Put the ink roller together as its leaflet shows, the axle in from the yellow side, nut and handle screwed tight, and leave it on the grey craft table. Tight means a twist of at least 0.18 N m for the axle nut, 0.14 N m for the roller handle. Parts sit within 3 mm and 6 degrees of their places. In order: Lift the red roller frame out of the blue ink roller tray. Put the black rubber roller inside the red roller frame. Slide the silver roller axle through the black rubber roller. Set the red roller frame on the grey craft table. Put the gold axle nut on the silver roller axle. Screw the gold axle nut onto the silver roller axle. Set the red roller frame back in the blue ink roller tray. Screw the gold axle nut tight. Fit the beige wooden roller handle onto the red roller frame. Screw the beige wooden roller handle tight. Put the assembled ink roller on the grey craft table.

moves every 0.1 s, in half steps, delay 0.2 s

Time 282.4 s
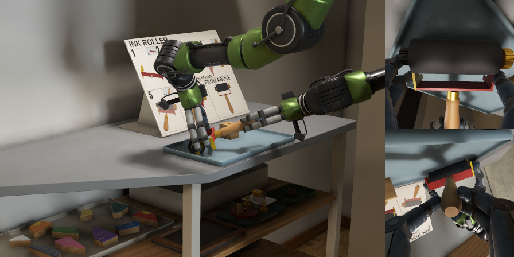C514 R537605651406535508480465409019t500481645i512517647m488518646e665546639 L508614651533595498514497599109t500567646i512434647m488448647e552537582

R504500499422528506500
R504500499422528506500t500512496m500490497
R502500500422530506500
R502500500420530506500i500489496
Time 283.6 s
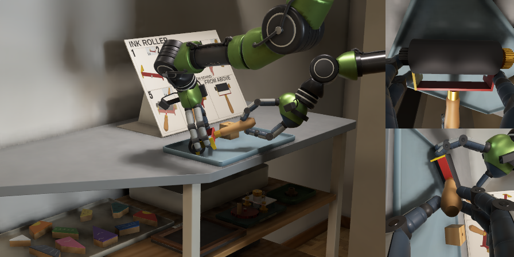C514 R537605651406535508471413540019t500482645i512517647m488518646e665546636 L508614651533595498514497599109t500567646i512434647m488448647e552537582

R504500497418530507500
R502500498416530507500
R502500500416530507500
R502500500416530507500
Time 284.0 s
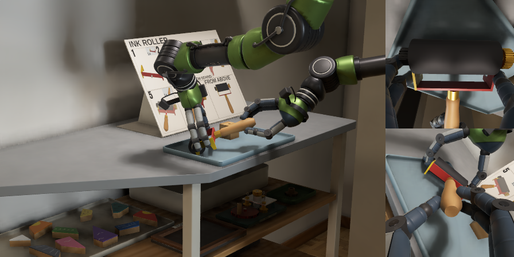C514 R537605650407535508486444582019t500482645i512517647m488518646e664546636 L509614651533595498514497599109t500567646i512434647m488448647e552537582

R502498500416530507500
R502498500416532507500
R502498498416532509500
R504498497416532509500
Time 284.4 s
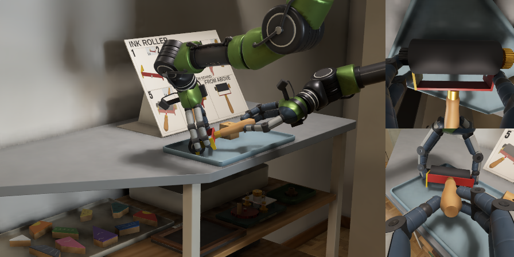C514 R537605650407535507507499600019t500482645i512517647m488518646e662546636 L508614651532595498514497599109t500567646i512434647m488448647e552537582

R504498497418530509500
R502498500418530507500
R502498500420530508500
R502496500424530508500
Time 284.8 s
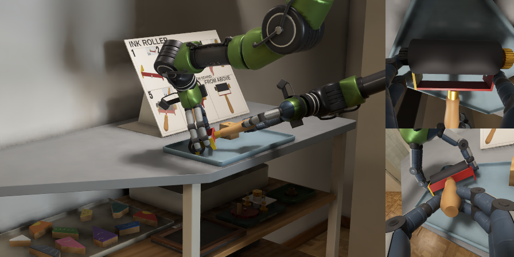C514 R537605650407535507523542588019t500482645i512517647m488518646e661546637 L509614651532595498514497599109t500567646i512434647m488448647e552537582

R502496500430526506500
R502498500438522505500
R502498500448520505500
R502498500460516505500
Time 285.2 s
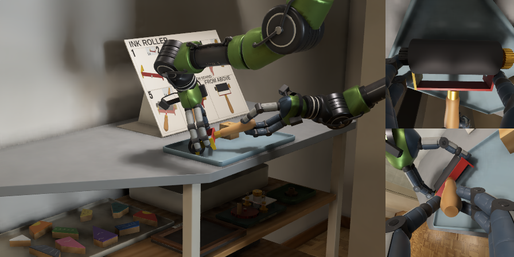C514 R537605650407535507533577555019t500482645i512517647m488518646e661546637 L509614651532595498514497599109t500567646i512434647m488448647e552537582

R502498500476510502500
R502498498488504502500
hold
hold
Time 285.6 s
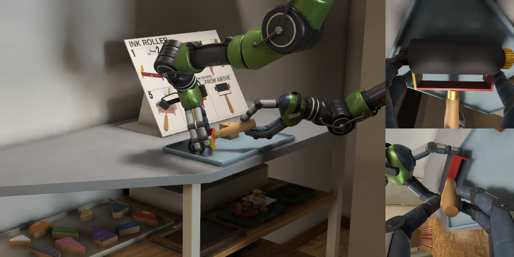C514 R537605650407535507536588533019t500482645i512517647m488518646e661546637 L508614651532595498514497599109t500567646i512434647m488448647e552537582

hold
R502498500502500500500t500506498i500495498m500495498
R502498500504500499500t500501500i500499500m500499500
R504498499508498501500t500498500i500501500m500502500
R504498499510496500500t500497500i500503500m500503500
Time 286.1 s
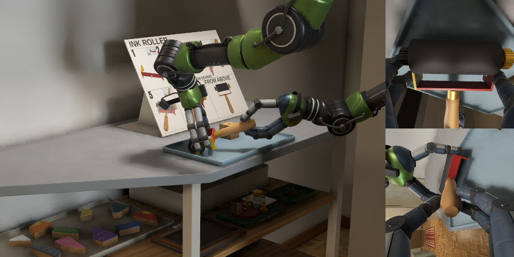C514 R537605650407535507535588532020t500481645i512518647m488518646e661546637 L508614651532595498515497599109t500567646i512434647m488448647e552537582

R502500498520492498500t500496500i500504500m500504500
R502500498536488498500
R501500496566476496500i500503500
R504498497594466493500t500499500i500502500m500502500
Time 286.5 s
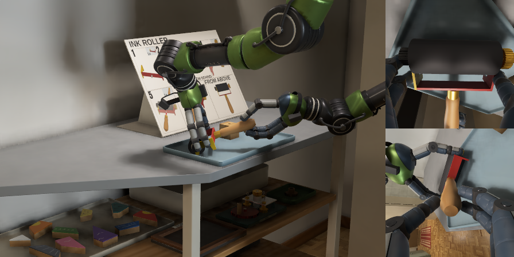C514 R537605650407535508535583544028t500477645i512521647m488522647e661546637 L508614651532595498514497599109t500567646i512434647m488448647e552537582

R504500497612458490500t500499500
R504502499618456489500
R502502502620456489500
R502502502620456489500
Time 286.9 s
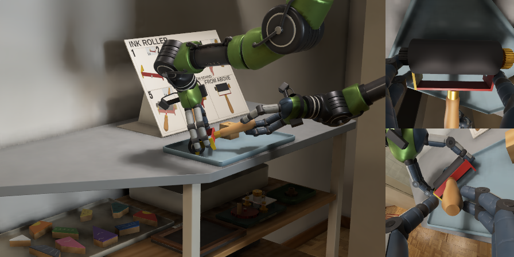C514 R537605650406534508524546586031t500476645i512523647m488524647e662546636 L508614651532595498514497599109t500567646i512434647m488448647e552537582

R502502502620456489500
R504502501620456489500
R502500502620456489500
R502500502620456487500
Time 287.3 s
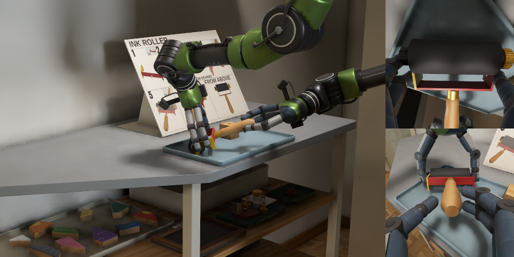C514 R537605650406534508499474597031t500476645i512523647m488524647e664546636 L508614651532595498514497599109t500567646i512434647m488448647e552537582

R502498502620456487500
R503498504620456489500
R503498504620456491500
R502498502620458491500
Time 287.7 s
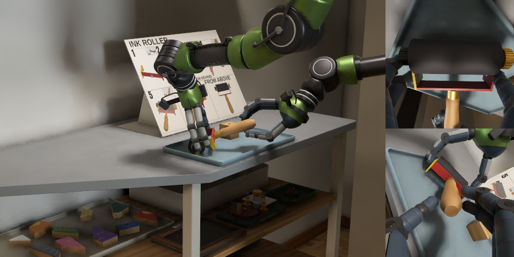C514 R537606650406535507474418550031t500476645i512523647m488524647e665546636 L508614651532595498514497599109t500567646i512434647m488448647e552537582

R502498502620458491500
R500496502620458491500
R500496502622458488500
R500496500622458490500
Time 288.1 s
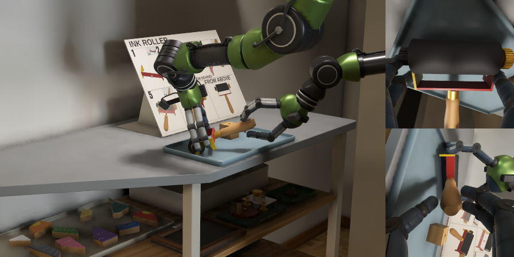C514 R537606651406534507465410474031t500476645i512523647m488524647e666546638 L508614651532595498514497599109t500567646i512434647m488448647e552537582

R500494500620456491500
R502494498620456491500
R502494498620456491500
R502496498621456493500
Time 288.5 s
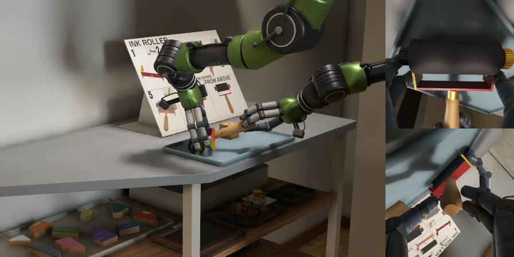C514 R537605651407535507477456413031t500476645i512523647m488524647e665546639 L508614651532595498514497599109t500567646i512434647m488448647e552537582

R500496498621456493500
R500496498620456491500
R499496496620456491500
R501498496616456491500
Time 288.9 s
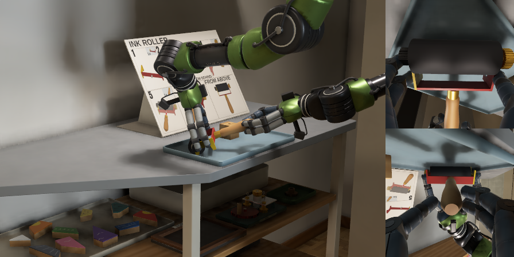C514 R537605651407535508506537407031t500476645i512523647m488524647e663546639 L508614651532595498514497599109t500567646i512434647m488448647e552537582

R503500493592464494500 Lt500474504
R503500495564474497500
R504498497536486500500
R502498500520492500500
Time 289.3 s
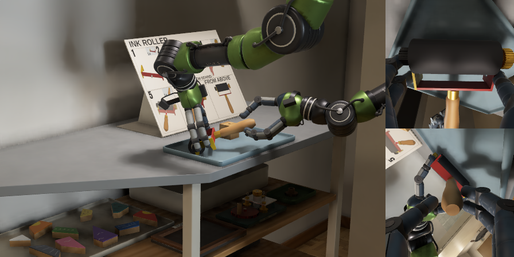C514 R537605650407535508526581448031t500476645i512523647m488524647e662546638 L508614651532595498514497599109t500567646i512434647m488448647e552537582

hold
hold
hold
R502498500496500501500t500504500i500495500m500496500
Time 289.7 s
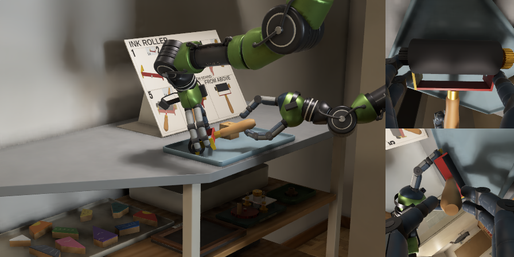C514 R537605650407535508528585456031t500476645i512523647m488524647e661546638 L508614651532595498514497599109t500567646i512434647m488448647e552537582

R502498500492502499500i500494500m500495500
R502498500482506501500t500505500m500495500
R502498500468512502500t500505500i500494500m500495500
R502498500452518505500t500499500i500499499m500495500
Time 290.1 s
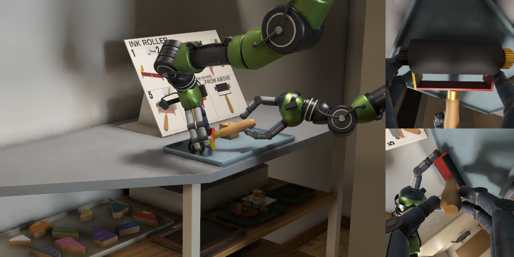C514 R537605651407535507527583452023t500479645i512519647m488520647e662546638 L508614651532595498514497599109t500567646i512434647m488448647e552537582

R502498500440522505500t500502499i500497499m500498499
R502500500430526506500t500507497i500494498m500495498
R502500500424528506500t500513496i500492497m500492497
R502500500422530506500t500509497i500494498m500493498
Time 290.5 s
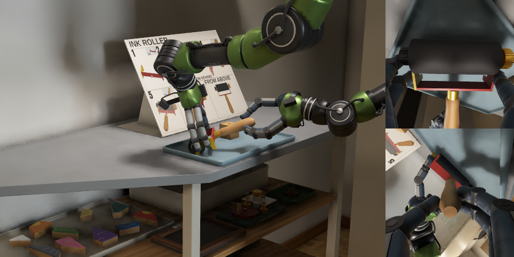C514 R537605651406535507517562424021t500480645i512517647m488519647e662546639 L508614651533595498514497599109t500567646i512434647m488447647e552537582

R502498500422530506500i500494498
R502498500422530506500t500508497m500492497
R502500500422530506500
R502500500420530506500t500509497i500493498
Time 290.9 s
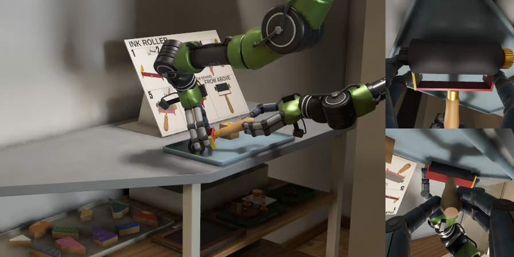C514 R537605651406534507499519402020t500481645i512517646m488519647e664546639 L508614651533595498514497599109t500567646i512434647m488447647e552537582

R502500500420530506500m500491497
R502498500419528504500
R502498500421528504500
R502500500422528506500t500510497i500492498m500490497
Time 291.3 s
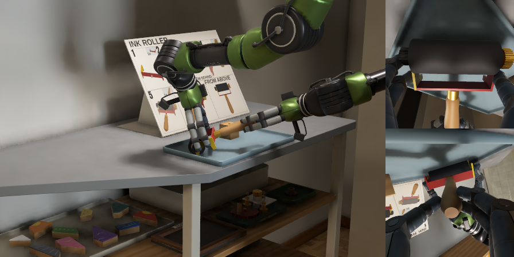C514 R537605651406535507480465409019t500481645i512517646m488519647e665546639 L508614651533595498514497599109t500567646i512434647m488447647e552537582

R504500499422530506500t500511496i500491497m500489496
R504500499422530506500
R502500500422528506500
R502500500422528506500
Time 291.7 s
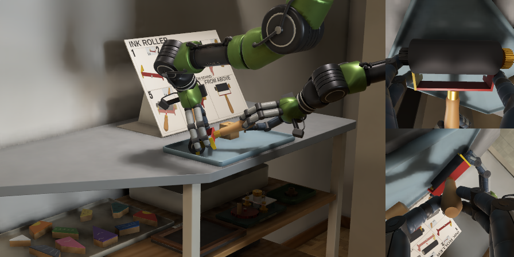C514 R537605651406535508469430435019t500482645i512517647m488519647e666546639 L508614651533595498514497599109t500567646i512434647m488448647e552537582

R504500499420528506500
R504500499420530506500
R502500502420530506500
R502500502420530506500
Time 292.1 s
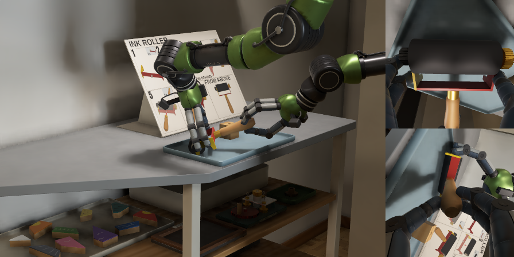C514 R537605651406535508465407489019t500482645i512517647m488519646e666546638 L509614651533595498514497599109t500567646i512434647m488448647e552537582

R502498500420528506500
R504500499420528506500
R504500499418530507500
R504500499418530507500
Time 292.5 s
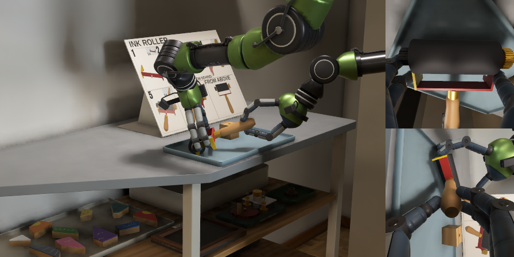C514 R537605650407535507471413540019t500482645i512517647m488519646e665546637 L509614651533595498513497599109t500567646i512434647m488448647e552537582

R502500500418530507500
R502500500418530507500
R502500500418530507500
R504500499416530507500
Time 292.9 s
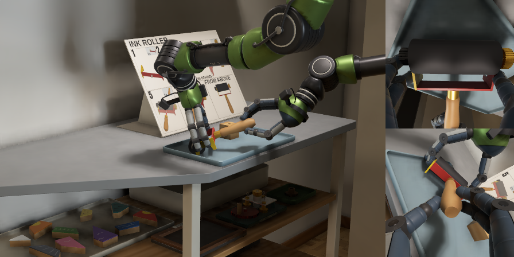C514 R537605650407535508486444582019t500482645i512517646m488518646e664546636 L509614651532595498514497599109t500567646i512434647m488448647e552537582

R502500500416532507500
R502500500416532507500
R502500500416532507500
R504498499416530509500
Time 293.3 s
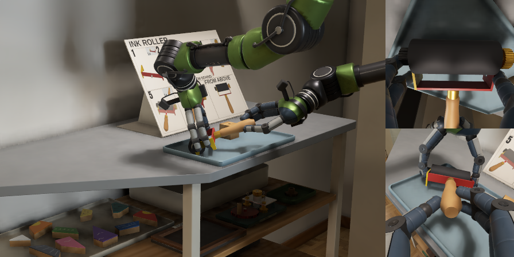C514 R537605650407535508505492600019t500482645i512517646m488518646e663546636 L508614651532595498514497599109t500567646i512434647m488447647e552537582

R504498499416530509500
R502498500416532509500
R502498498418532507500
R502498498420530506500
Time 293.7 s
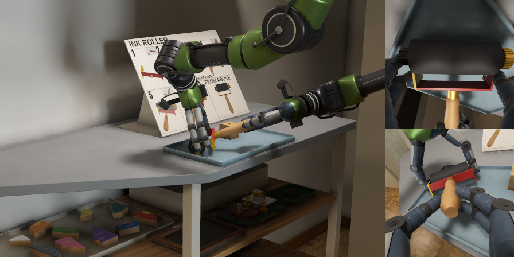C514 R537605650407535507521537591019t500482645i512517646m488518646e661546637 L509614651532595498514497599109t500567646i512434647m488447647e552537582

R502498500424528508500
R502498500430526506500 L500496498502500500500
R502498500438524507500
R502498500448520505500
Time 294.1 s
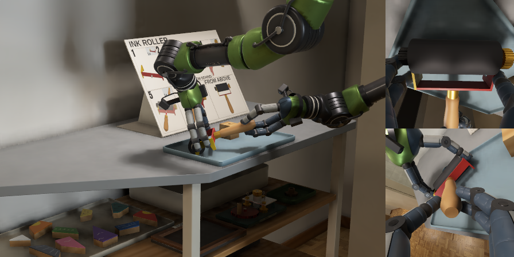C514 R537605650407535507532574559019t500482645i512517646m488518646e661546637 L508614651532595498515497599109t500567646i512434647m488447647e552537582

R502498500460516503500 L502496500
R502498500476510502500
hold
R504498497496502501500
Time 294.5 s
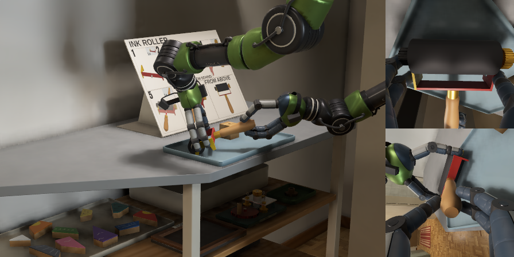C514 R536605650407535507535587534019t500482645i512517646m488518646e660546637 L508614651532595498514497599109t500567646i512434647m488447647e552537582

hold
hold
R502498500502500502500t500508497i500493498m500491497
R502498500504498501500t500503499i500498499m500497499
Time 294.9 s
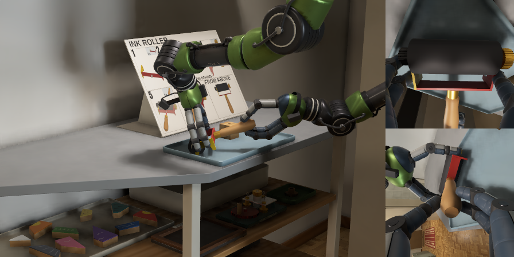C514 R537605650407535507536588532019t500482645i512517646m488518646e661546637 L508614651532595498515497599109t500567646i512434647m488447647e552537582

R502498500508498501500t500499500i500501500m500501500
R502498498510496498500t500498500i500502500m500502500
R504498497522492498500t500497500i500503500m500503500
R503500495536488498500t500497500i500503500m500503500
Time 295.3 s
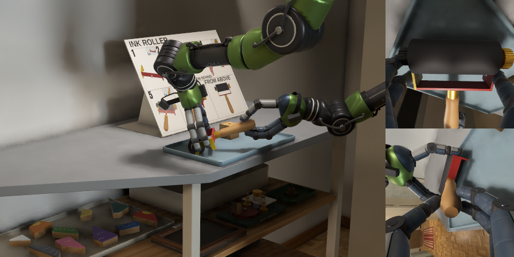C514 R537605650407535508535587536022t500480645i512518647m488520647e660546637 L508614651532595499515497599109t500567646i512434647m488447647e552537582

R503500495566476496500i500503500
R501500496596466493500i500504500
R502500500616458489500m500501500
R502502500622456488500
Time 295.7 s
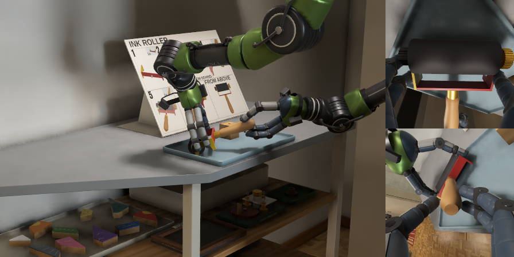C514 R537605650406534509529560575029t500477645i512523647m488523647e661546637 L508614651532595499514497599109t500567646i512434647m488447647e552537582

R504502501622454488500t500499501
R504502501622454488500
R504502501624454488500t500499500
R502502502624456488500t500499500
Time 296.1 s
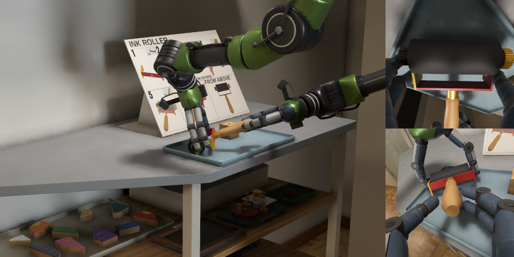C514 R537605650406534508505489599031t500476646i512524647m488523647e663546636 L508614651532595499514497599109t500567646i512434647m488447647e552537582

R502500502624456488500
R500498502624456488500
R503498504624456488500
R503498504624456488500
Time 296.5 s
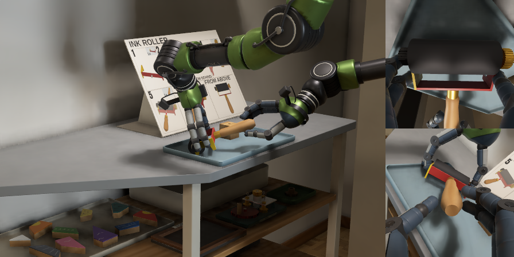C514 R537606650406534508481431570031t500475645i512524647m488523647e665546636 L508614651532595499514497599109t500567646i512434647m488447647e552537582

R502498502624456488500
R500496502624456488500
R500496502624456488500
R500496502624456490500
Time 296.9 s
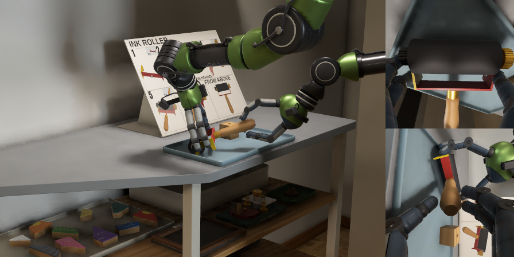C514 R537606650406534508466406496031t500475645i512524647m488523647e666546637 L508614651532595499514497599109t500567646i512434647m488447647e552537582

R502496500624456490500
R502496500624456490500
R502496500624458490500
R500496498618458491500
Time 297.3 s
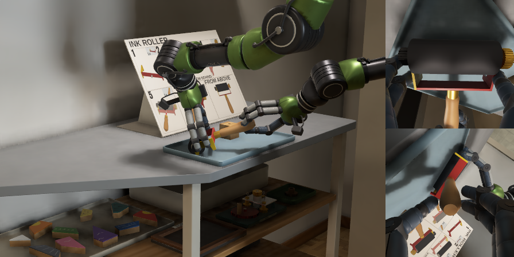C514 R537605651407535507472440425031t500475645i512524647m488523647e665546639 L508614651532595499514497599109t500567646i512434647m488447647e552537582

R499496496594466493500
R501496496566476496500
R502496498538486499500
R502498500520494500500
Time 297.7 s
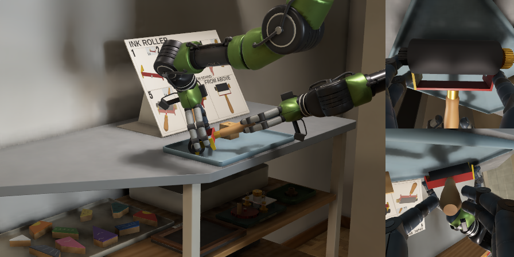C514 R537605650407535508490497401031t500475645i512524647m488523647e664546639 L508614651532595499514497599109t500567646i512434647m488447647e552537582

hold
hold
hold
R502498500498500500500t500504500i500495500m500496500
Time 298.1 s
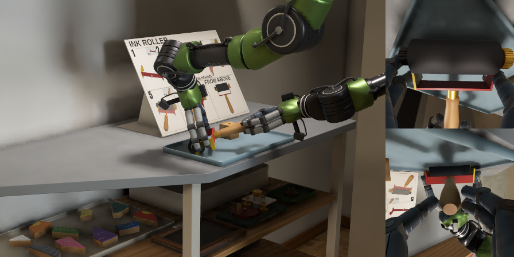C514 R537605650406534509493506400031t500475645i512524647m488523647e663546639 L508614651532595499514497599109t500567646i512434647m488447647e552537582

R502500502494500499500t500505500m500495500
R502500502482504501500t500505500i500495500m500495500
R502500502468510502500t500505500i500495500m500495500
R502498500454518504500t500501500i500499500m500498500
R502498500442522504500t500505498i500496498m500497498
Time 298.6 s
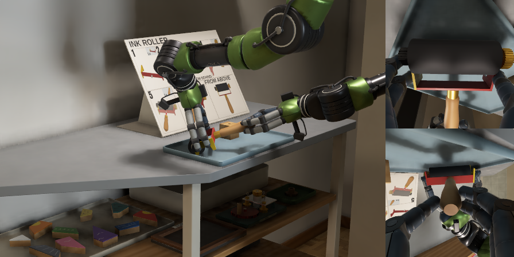C514 R537605651406535507491496401022t500480646i512520647m488519647e664546639 L508614651532595499514497599109t500567646i512434647m488447647e552537582

R502500500434526506500t500509496i500493497m500493497
R502500500428526505500t500513495i500490496m500491497
R504500499424528506500t500508497i500493498m500495499
R504500497424528506500
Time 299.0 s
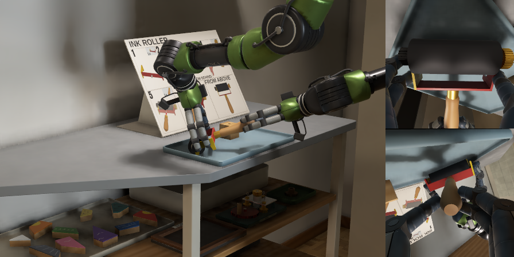C514 R537605651406534508479464409020t500481645i512519646m488517646e665546639 L508614651533595498514497599109t500567646i512434647m488447647e552537582

R504500497424528506500i500493498
R502498498424528506500
R502498498422528506500
R502500498422528506500
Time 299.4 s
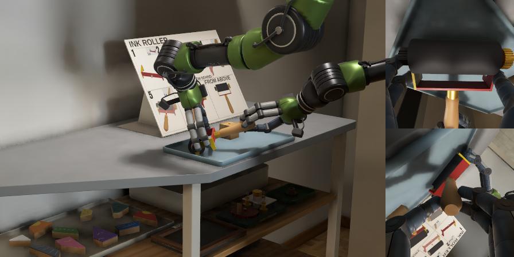C514 R537606651407535508468427440019t500482645i512519646m488517646e665546638 L509614651532595498515497599109t500567646i512434647m488447647e552537582

R504500499422528506500
R504500497424528508500
R504498497424528508500
R502498498424528506500t500508497i500491497m500494498
